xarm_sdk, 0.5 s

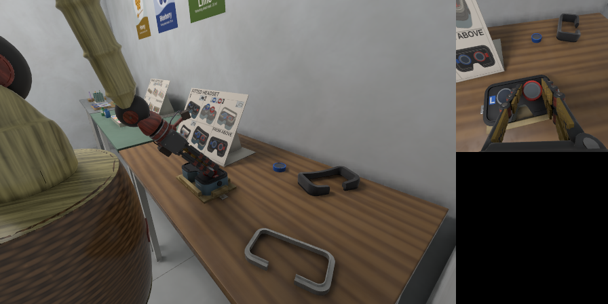R 408 158 85, 66 3 -75, 6 -100 2, 46. Camera 236 -450 407, 35 85 -41, 91 -40 -6
arm.set_servo_cartesian([407.9, 157.6, 84.9, 178.7, -41.5, 4.2])
arm.set_gripper_position(297)

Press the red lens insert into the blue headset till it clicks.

arm.set_servo_cartesian([408.4, 157.3, 89.4, 178.4, -40.8, 4.3])
arm.set_gripper_position(232)
